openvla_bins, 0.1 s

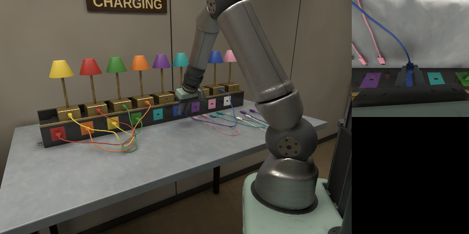R 30 -25 1058, -23 76 61, -80 21 -57, 17. Base. Camera 377, -3 -95 -32

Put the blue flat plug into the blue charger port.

129 127 130 128 135 131 0 128 128 128
